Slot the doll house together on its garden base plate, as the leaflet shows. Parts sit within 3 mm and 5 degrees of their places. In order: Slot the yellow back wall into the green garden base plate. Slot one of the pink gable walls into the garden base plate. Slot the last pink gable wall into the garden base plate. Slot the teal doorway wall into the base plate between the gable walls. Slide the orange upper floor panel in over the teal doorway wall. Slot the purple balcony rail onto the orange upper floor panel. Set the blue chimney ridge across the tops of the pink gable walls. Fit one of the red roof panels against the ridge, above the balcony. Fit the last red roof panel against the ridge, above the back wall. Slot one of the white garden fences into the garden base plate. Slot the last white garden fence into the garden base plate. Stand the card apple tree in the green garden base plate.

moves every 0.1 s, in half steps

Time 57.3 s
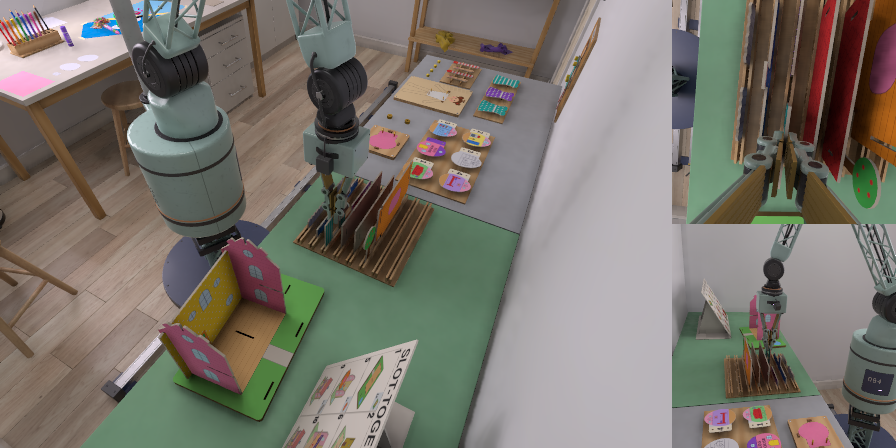C548 R501672414501600500588500452003e461481443

R500440500
R499432496500502502500
R491416481502512502500
R483408460502524502500
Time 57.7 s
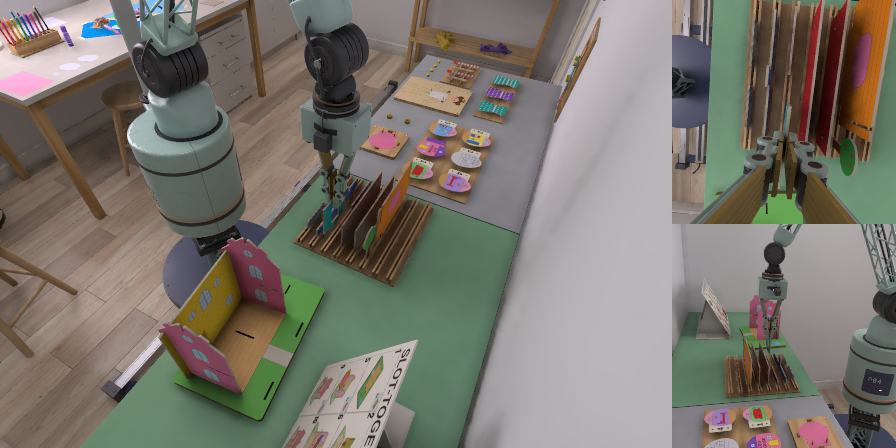C548 R500656411501600500585499447003e450474451

R480416432504538501500
R480430410505546503500
R483450391503550506500
R486468383503548504500
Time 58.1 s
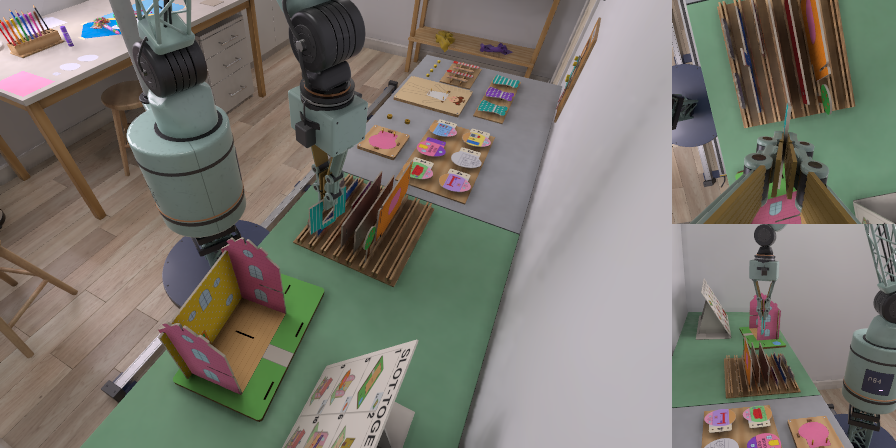C548 R496642393500600504564503423003e440471448

R488488376501546504500
R486500373501544504500
R486512373498544502500
R482520373498544502500
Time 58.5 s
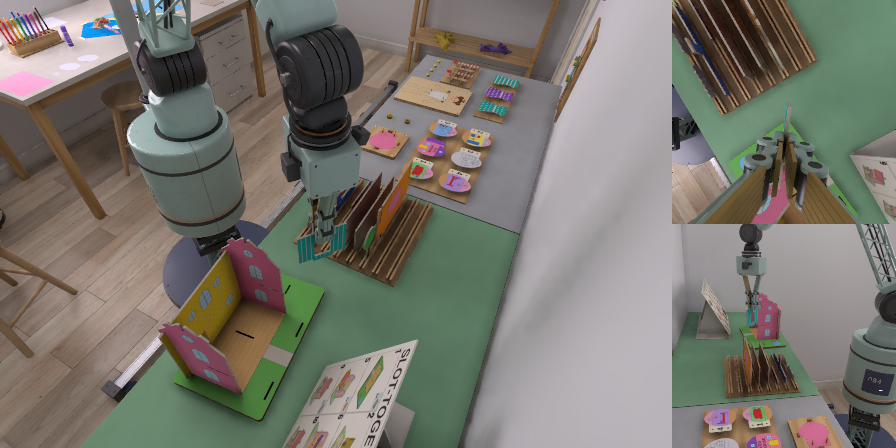C548 R493642367500600507537507407003e441477433

R477528378498544502500
R471536379500546502500
R458542388500548500500
R444546400500552500500
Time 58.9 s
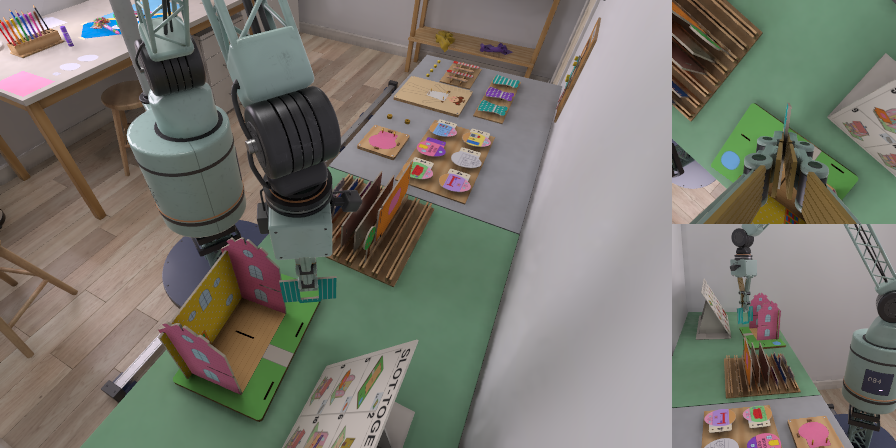C548 R487649344502599510505510401003e441487414

R423546422500554502500
R409546445500556502500
R393544478500548502500
R385542506500536502500
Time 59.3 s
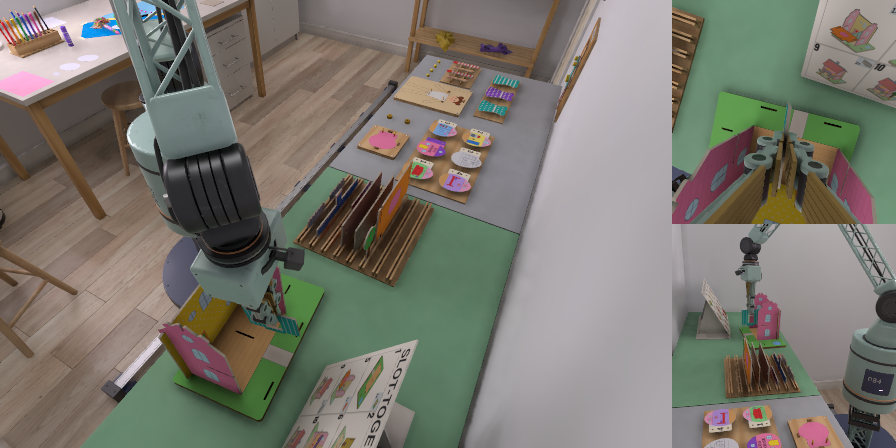C548 R467658335505599512470513406003e432491403

R397540526500522502500
R418542533
R452540527
R478538514
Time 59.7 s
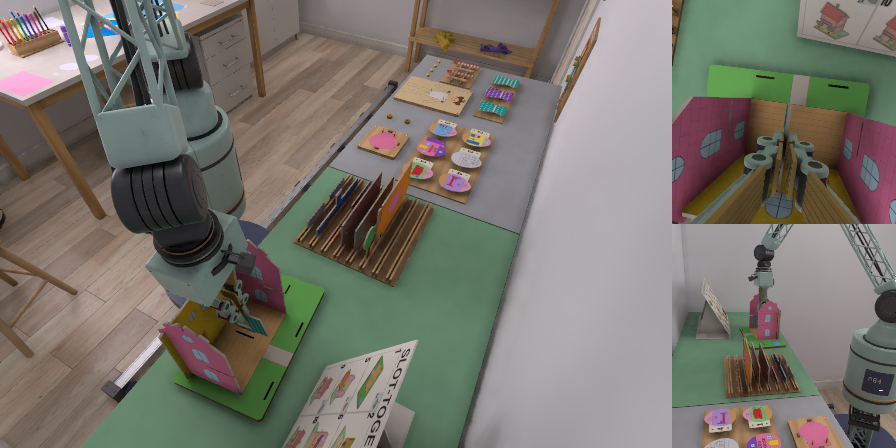C548 R453666340507599511463512408003e424490401

R495528505501500504500
R498516500
R498506500
hold
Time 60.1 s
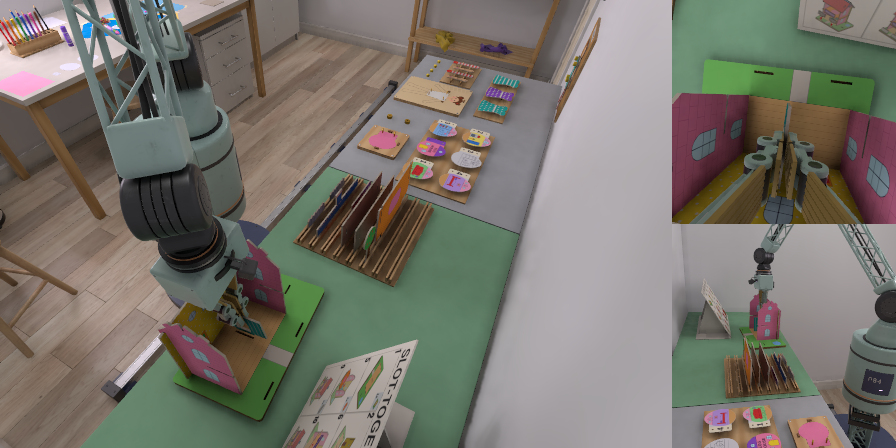C548 R453669340505599511463512408003e425492399

hold
hold
hold
R496510503
R493518505
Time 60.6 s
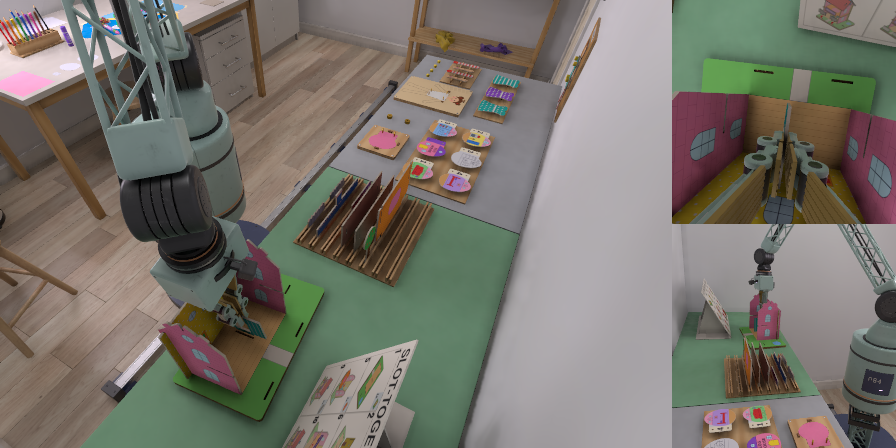C548 R452670340505599511463512408003e425492399

R494520503
R498512500
R500508500
R500506500
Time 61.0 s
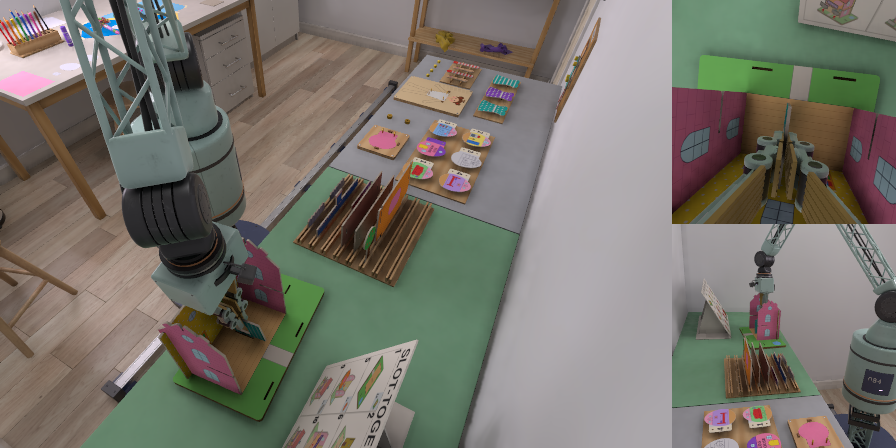C548 R452673341505599511463512408003e425493397

R498502498
R497502494
R497502492
R497504492
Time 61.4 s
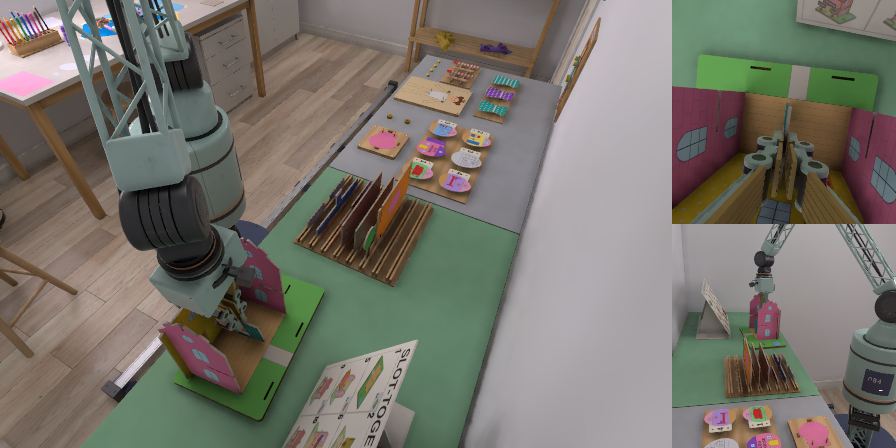C548 R451673340505599511463513408003e425494397

R500504498496500503500
R503502504490500504500
R503500508487500506500
R504500511487500506500
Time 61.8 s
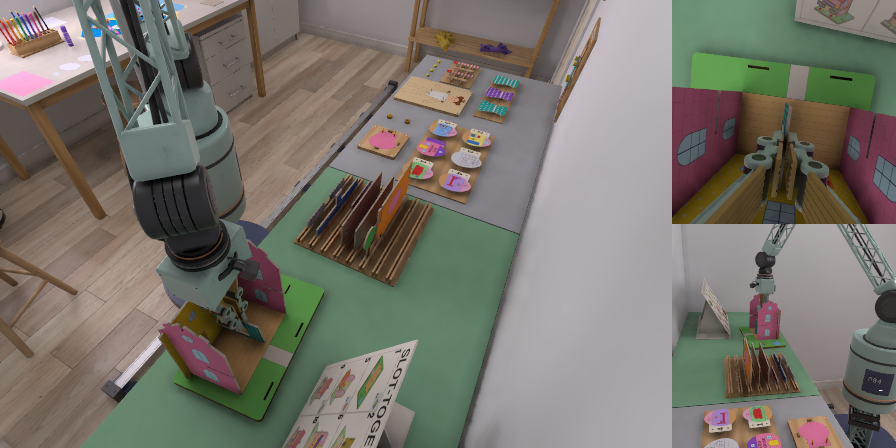C548 R452673341503600505463505407003e426492399

R504502511491500506500
R504504510492500503500
R503504508
R501506506
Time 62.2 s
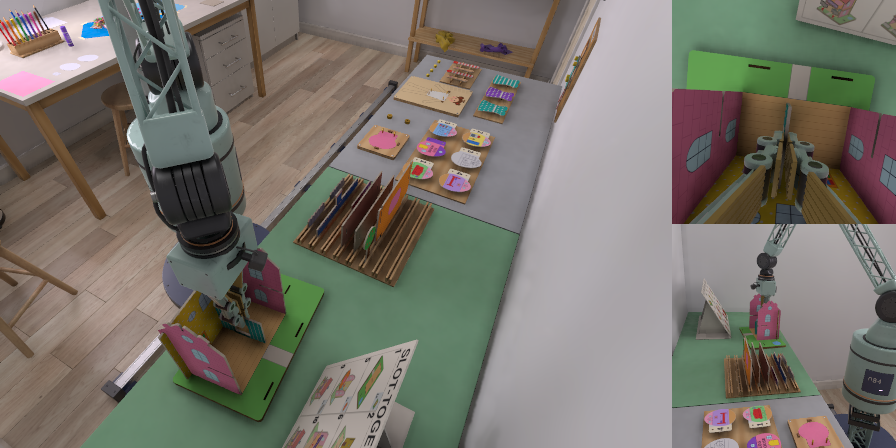C548 R452674342500600500463500407003e428490402

R500506502
R500508500
hold
hold
R500504500500500500510
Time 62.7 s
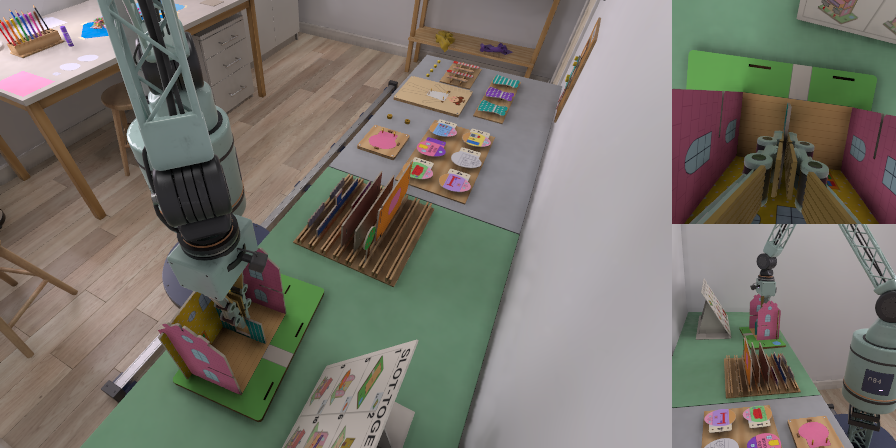C548 R452675343501600500463500407003e428491402

R500504500500500500508
hold
hold
R500500500
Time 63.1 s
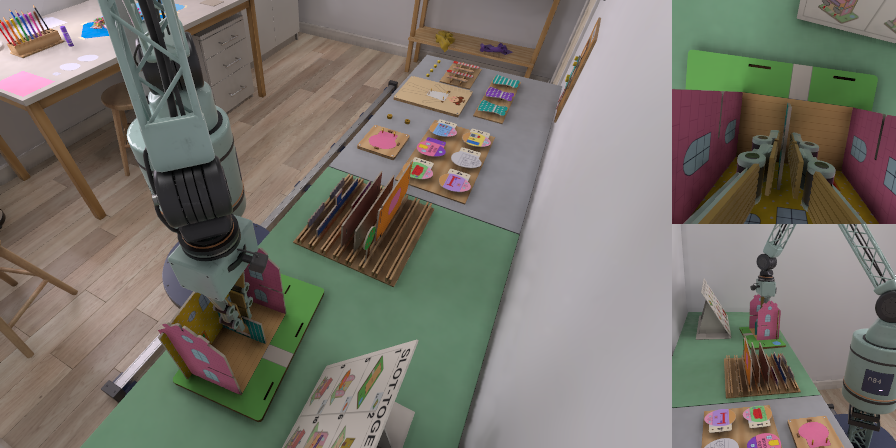C548 R452675343501600500463500407014e429491402

hold
R500496500
R500478500
R502454500
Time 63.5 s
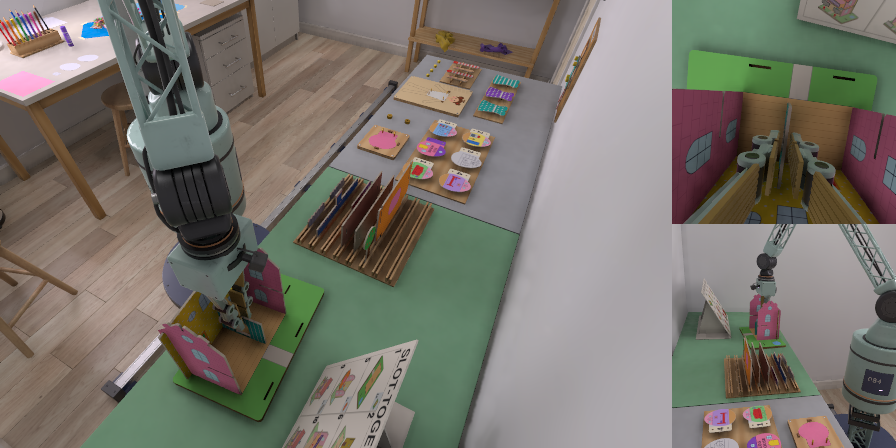C548 R452674343501600500463501407014e428490403

R511424496500498502500
R527406491503494504500
R550396493505482507500
R569396498510472512503
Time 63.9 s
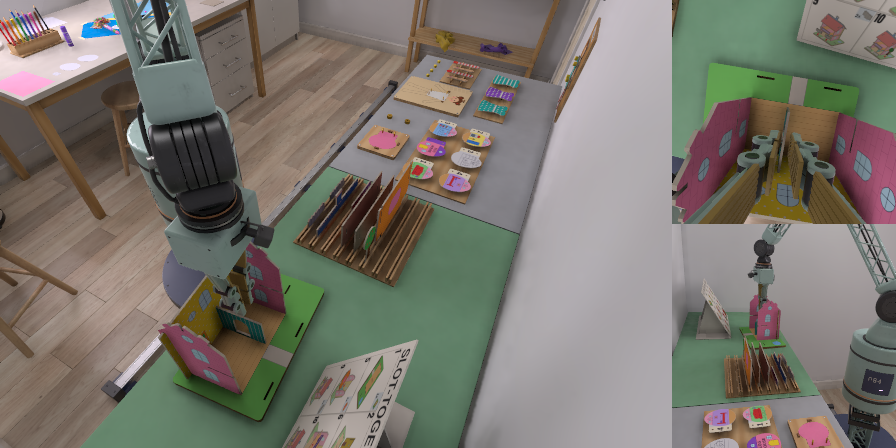C548 R457656341499600501468501405014e427483413

R583404510511462518500
R590414525512456522500
R593426545510456525500
R596438558508458525500
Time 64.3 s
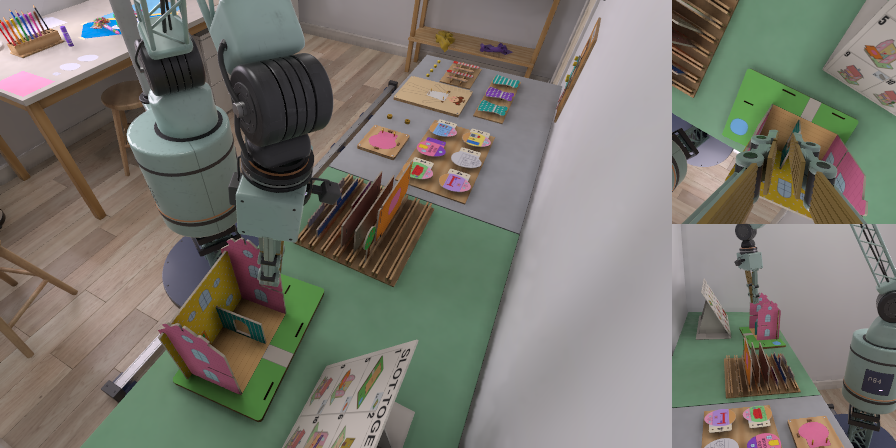C548 R475637346483598505496505400017e439482421

R596452573504460524500
R596464583502462522500
R593476589502464522500
R590484596500466520500
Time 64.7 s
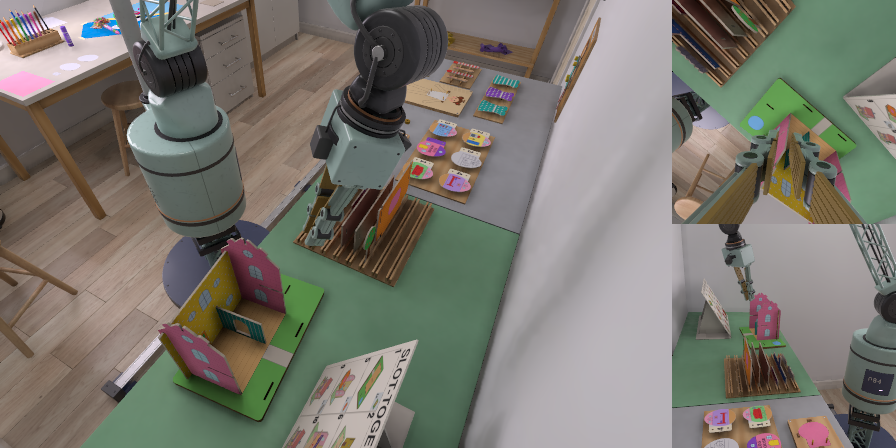C548 R494629362467594499522507403017e454482432

R587492603497468519500
R581498606497470517500
R579506606497472517500
R576510609497474515500
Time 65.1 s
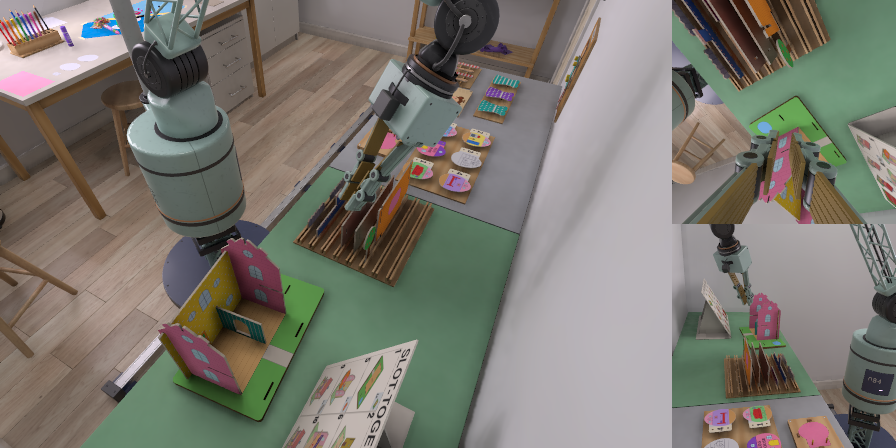C548 R511628383456589487542508410017e468484447

R576514611494476513500
R570518610492476512500
R570522610492476512500
R568526610492476512500
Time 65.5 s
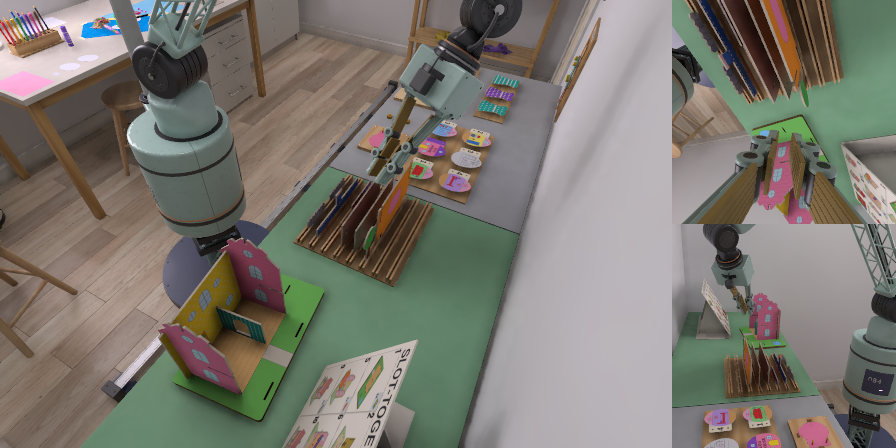C548 R526631406451583472557506418017e481487462

R568530610492476510500
R566534610492476510500
R564536611489476508500
R564542609489476508500
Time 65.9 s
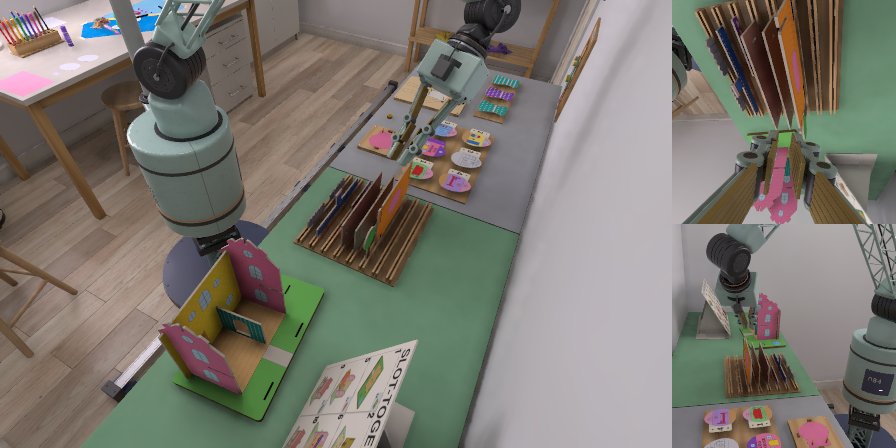C548 R540638429451576457571505429017e495494479

R559546607487476506500
R559552605487476506500
R557558604487476504500
R554566598487476504500
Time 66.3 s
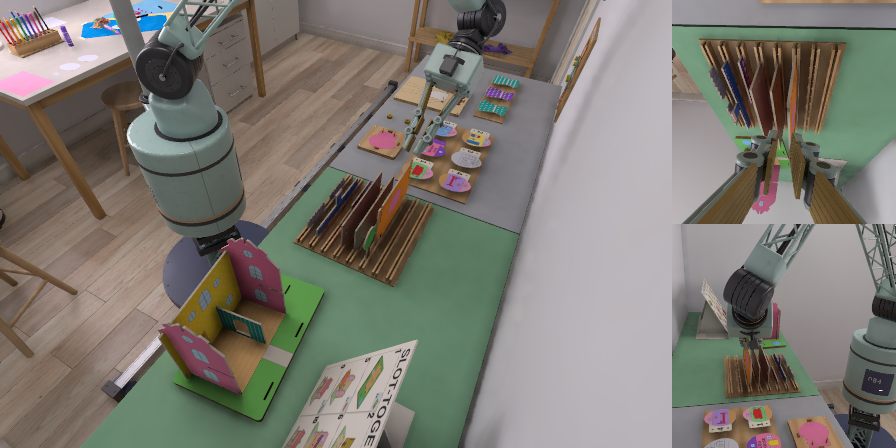C548 R552648451456567441582502442017e508505499

R546578587490480502500
R537588571492486501500
R518592535496492499500
R502590502500496498500
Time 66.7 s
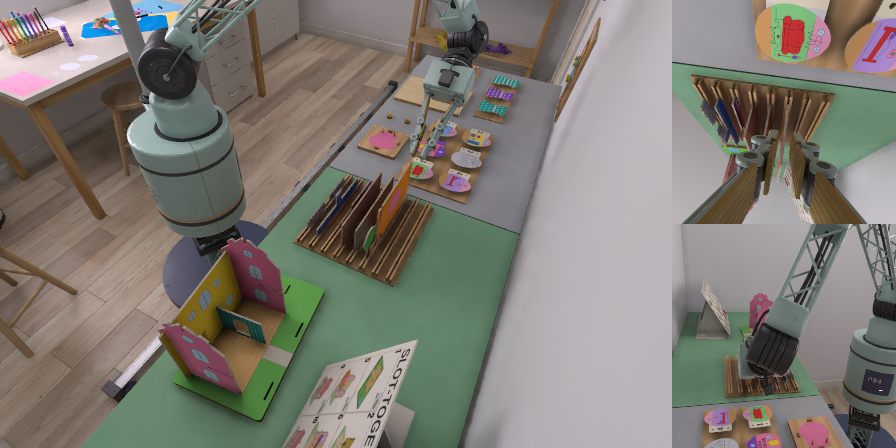C548 R560665466462561431587500451017e520520514

R488568476504498497500
R485546470
R486524478
R492514487
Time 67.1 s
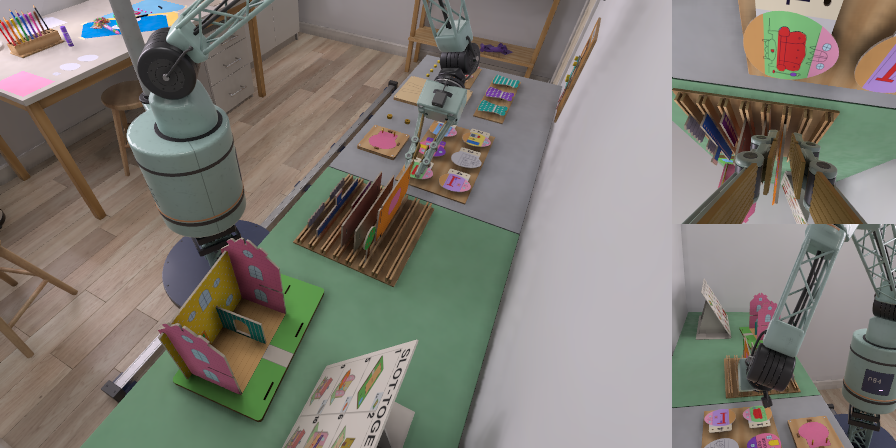C548 R557676461462562431588500452017e524525512

R497506492
hold
R500502498
hold
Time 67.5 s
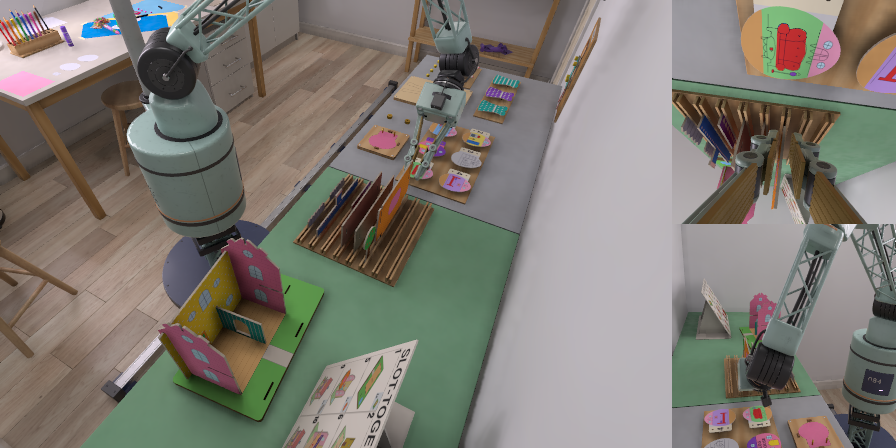C548 R557677460463563431588500452017e524525511

hold
hold
R494508491
R488518478
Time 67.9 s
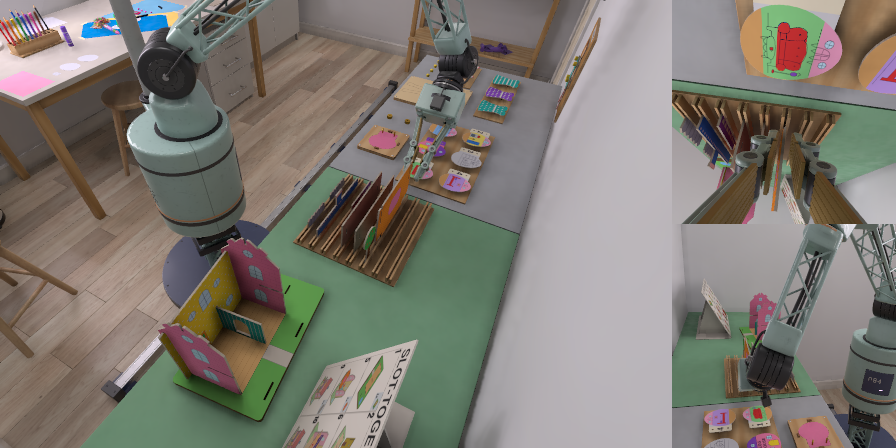C548 R556678459463562431588500452017e524525511

R482530467
R479534463
R482530467
R485522474
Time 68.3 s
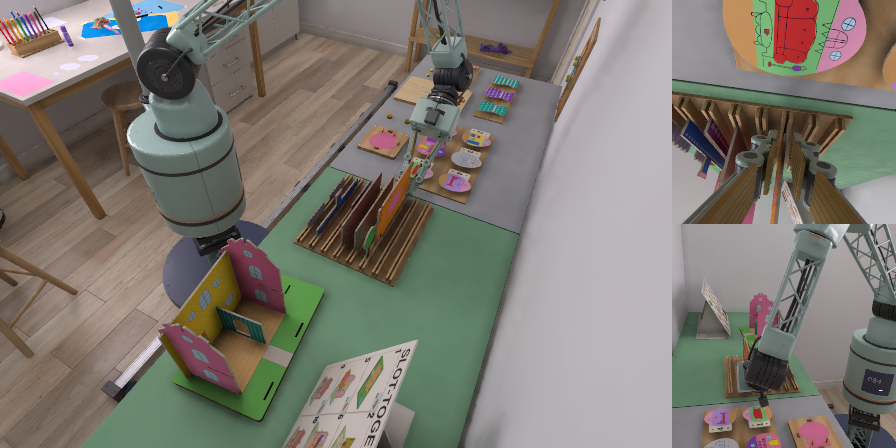C548 R552684452462562431588500452017e526528506

R494512487
hold
hold
R500500500500500500483
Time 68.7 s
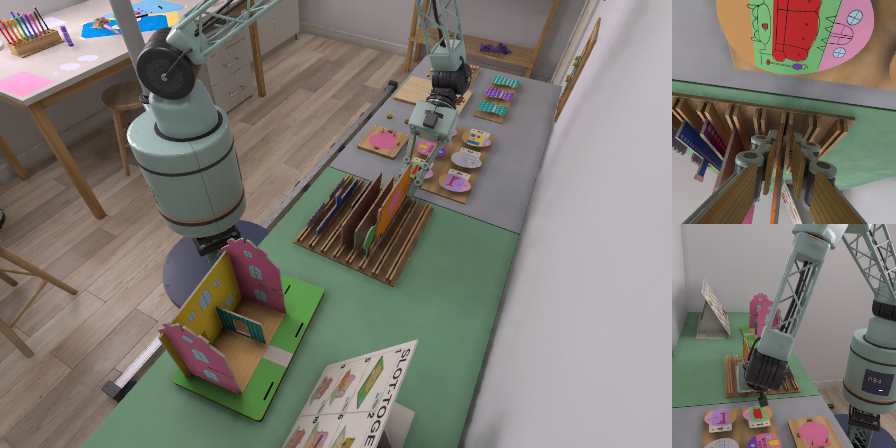C548 R552685451463563431588500452017e527529505

R500500500
hold
hold
hold
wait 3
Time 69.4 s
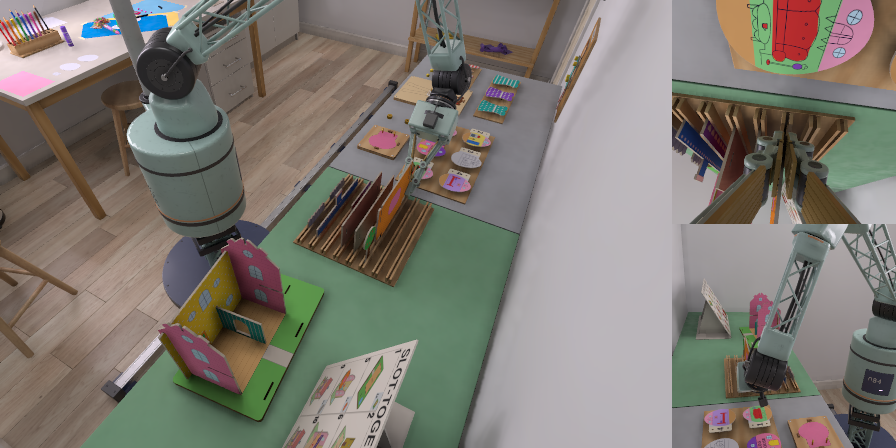C548 R552685451463563431588500452003e527529505

R500480500
R500458500
R500436500
R500424502500502500500
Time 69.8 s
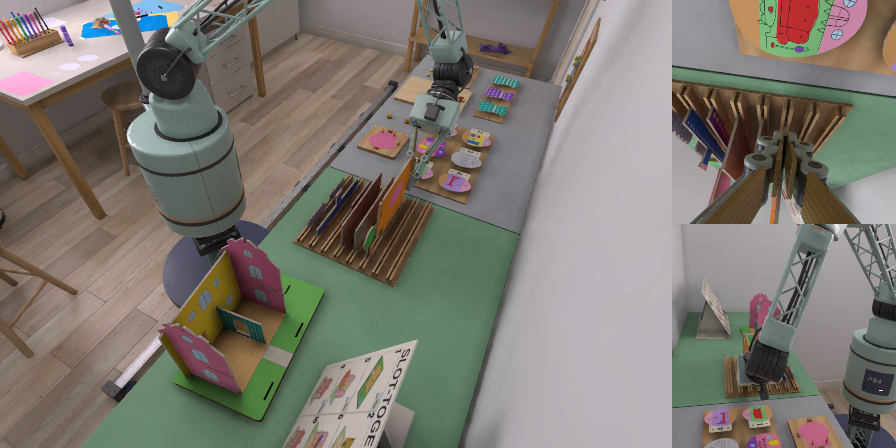C548 R552678451463563432588500453003e523523505

R507408507500508502500
R517398513504516501500
R525404516509526503500
R529418517513536502500
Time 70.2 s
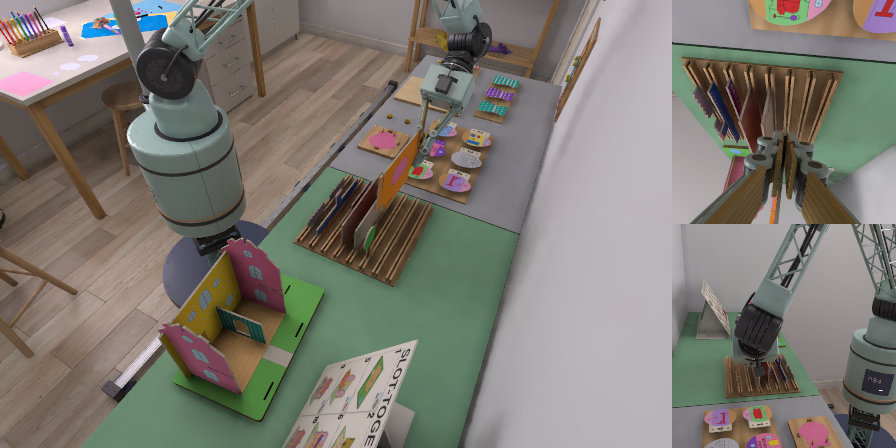C548 R554658453458566438583501444003e514512502

R530438511516548499500
R527452501520560499500
R520464484524568496500
R513470469527572493500
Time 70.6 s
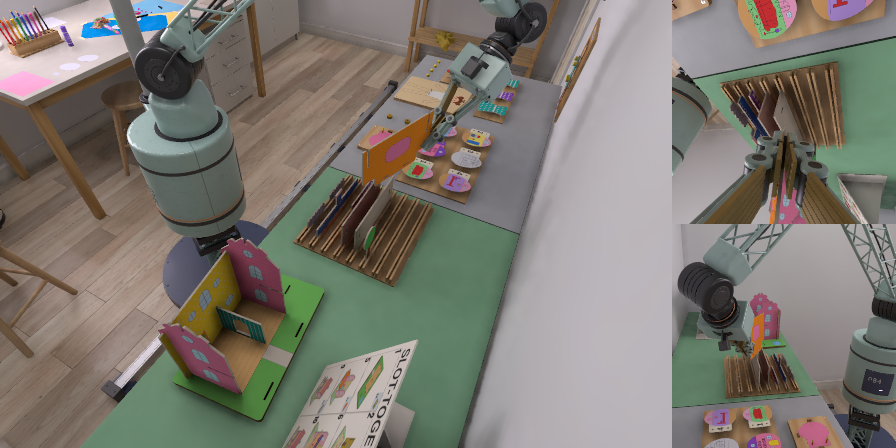C548 R560647454441574468556509417003e515513487

R499476449527572489500
R489482435527568489500
R478486423525564490500
R473488413523558490500
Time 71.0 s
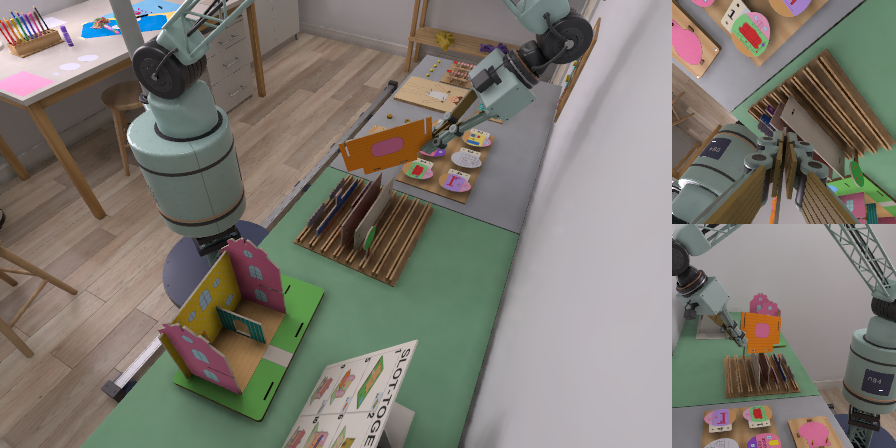C548 R558642442442580511513523403003e511513461

R465488407520554488500
R461490403518550489500
R456490400516546489500
R453490396516544489500
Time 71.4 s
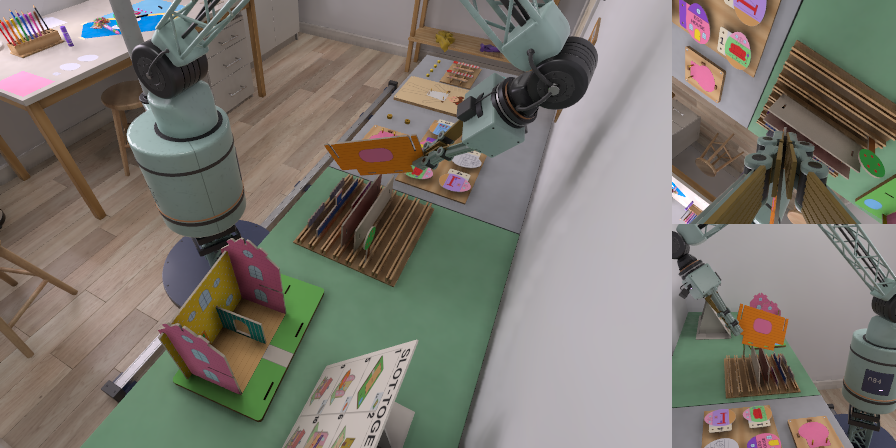C548 R551640422458581541480536409003e498510437

R449490393516540489500
R444490390516540489500
R444492388514538489500
R442492388514538489500
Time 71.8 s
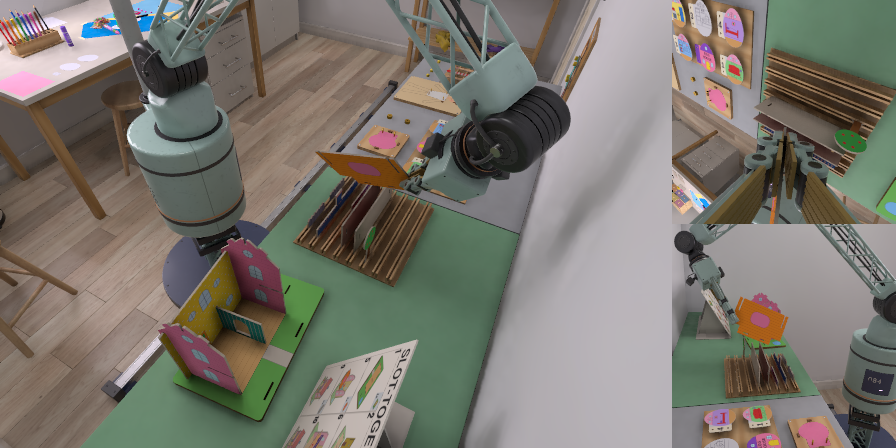C548 R540638400480577560459549423003e482509416

R442492388516536487500
R440494389516534485500
R440494387516534485500
R438494389516534485500
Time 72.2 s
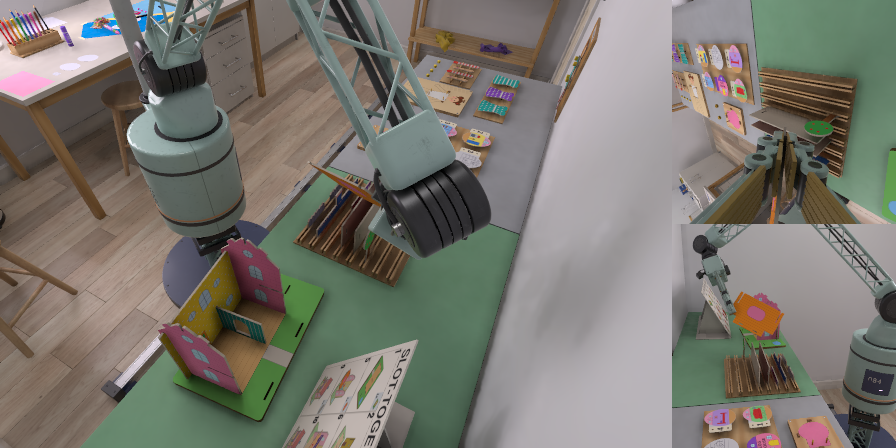C548 R528636377505570571447562442003e465512396

R438494389515532483500
R438498391515532481500
R438498389515532479500
R434500390516534477500
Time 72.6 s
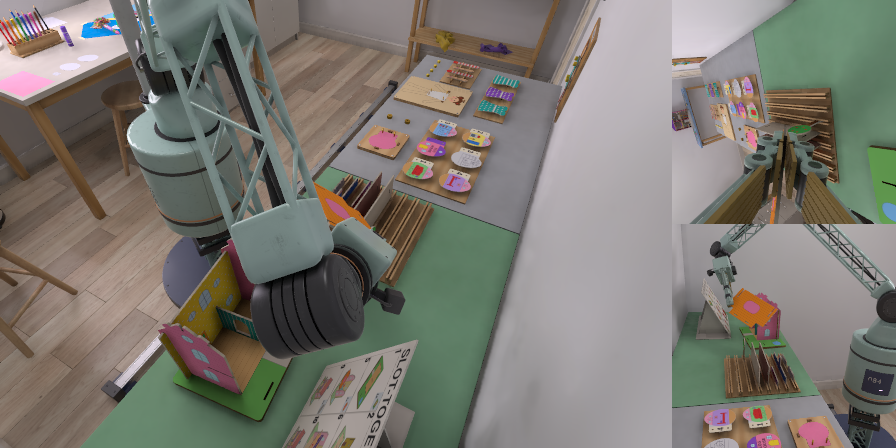C548 R515635353531560574445575462003e447519380

R434500392516534475500
R434502392518534473500
R434504392517532469500
R433508394514532465500
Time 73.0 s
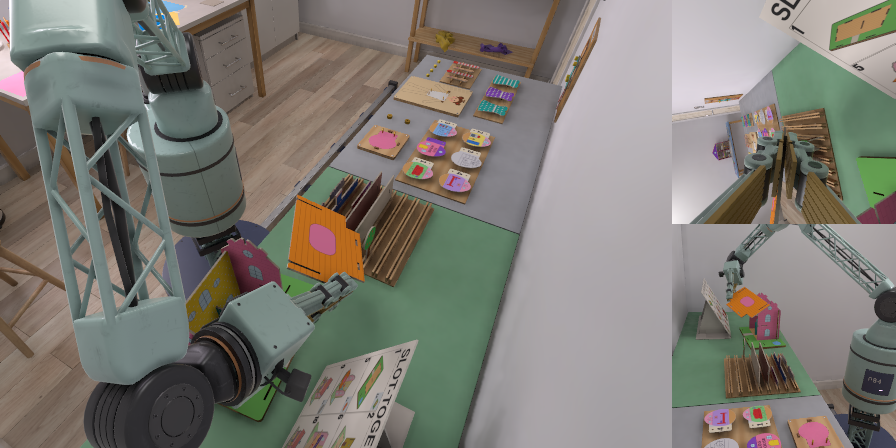C548 R501636331557543570454587484003e427530364

R433510394514534463500
R429514399513534461500
R428522403512530461500
R431534417508526464500
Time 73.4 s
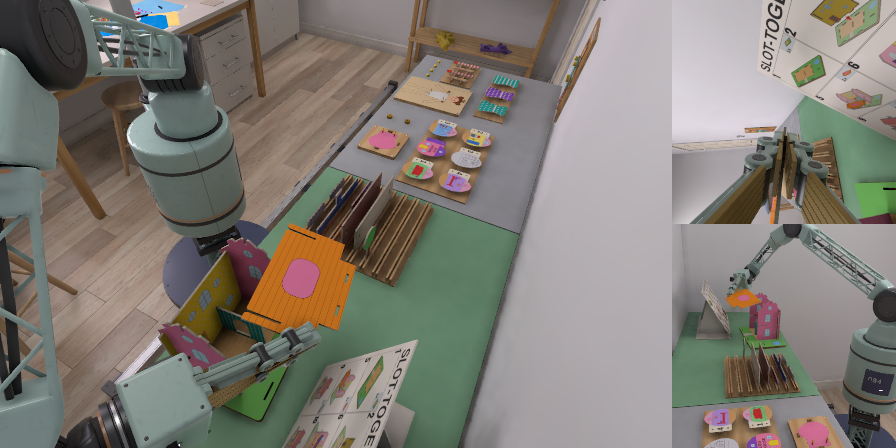C548 R486638309579520558477597499003e408546351

R440540435505520471500
R458538467503512481500
R476532490503506491500
R490522504
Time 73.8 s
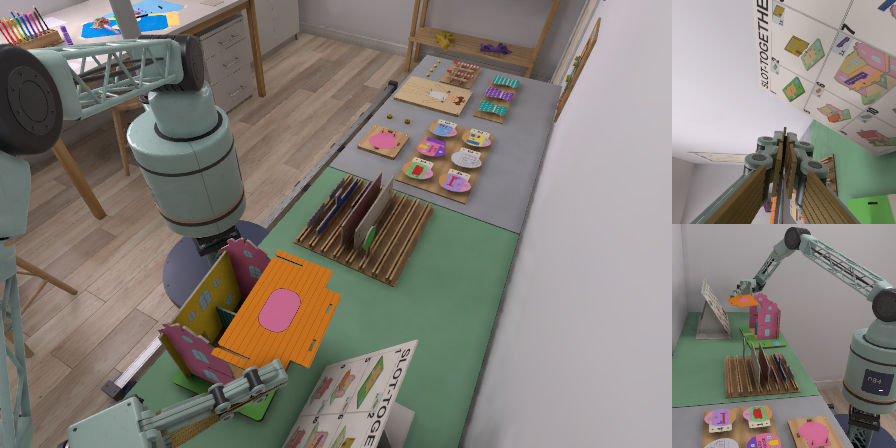C548 R476646300587506550492600503003e399560344

R494514503
hold
hold
R502500502500500500500
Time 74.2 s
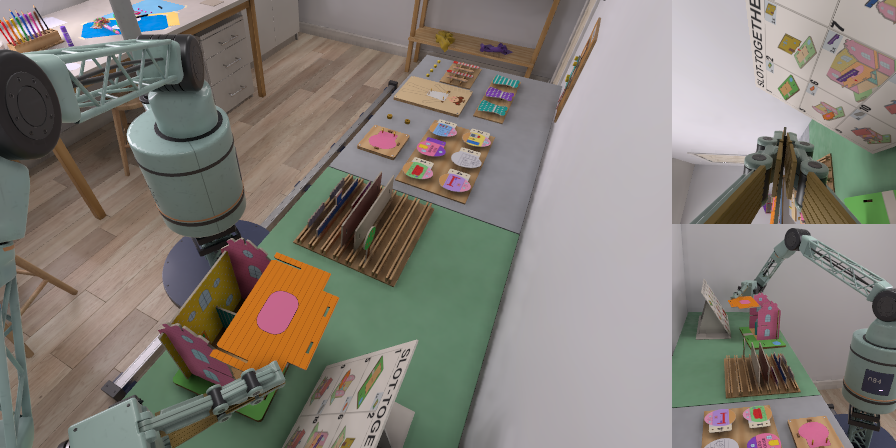C548 R475648301587506550491600503003e398561344

hold
R500500500
hold
hold
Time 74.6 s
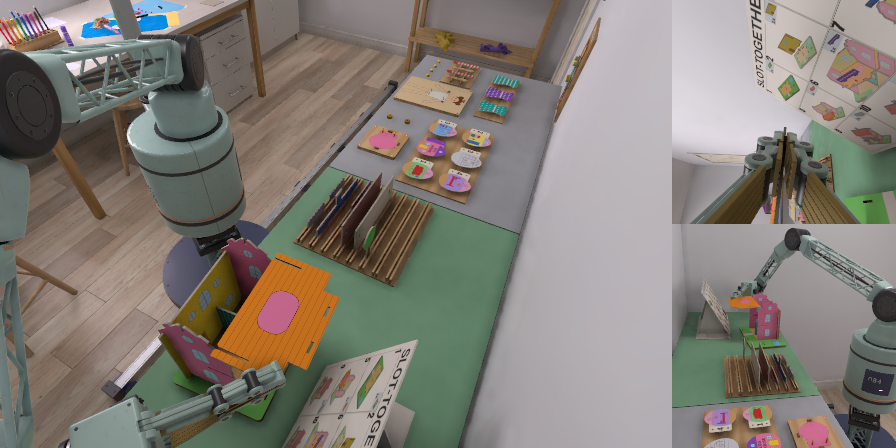C548 R475648301587506549491600503003e398561344

R500500500502500500500
hold
hold
R497506505
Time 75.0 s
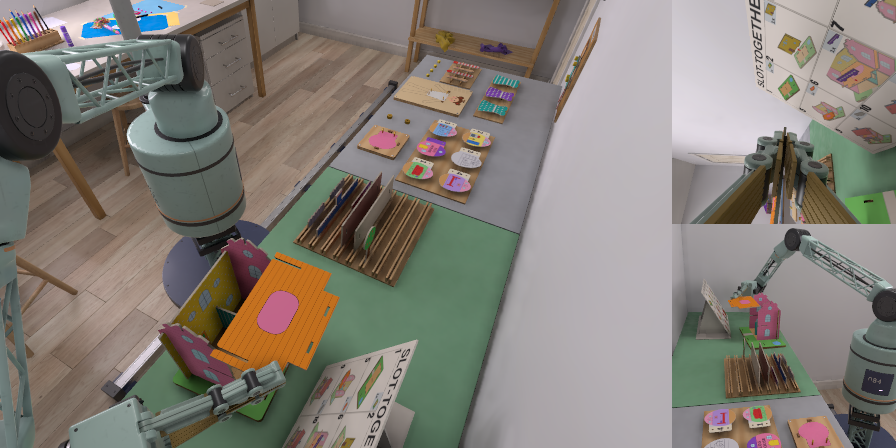C548 R475648301587506549492600503003e398561344

R493510507500500498500
R491512506
R492510503
R494508503
